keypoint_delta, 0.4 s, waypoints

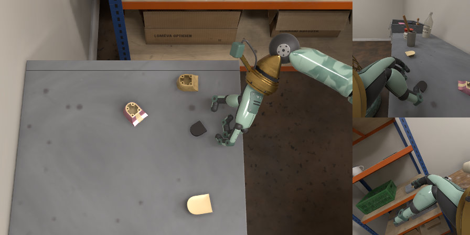R 525 782 560, -81 28 51, 53 -1 85, 81, tips 13 -10 103, 18 89 104, 3 90 105. L 72 1072 411, -73 68 -3, -12 -8 99, 29, tips 13 -11 91, 13 -68 91, 5 -37 62. Camera 1109, 0 93 37, 100 0 0

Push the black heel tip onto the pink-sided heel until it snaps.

R500500500500500500500500500 L507509502492491494487483493t500501500i500500500m500500500
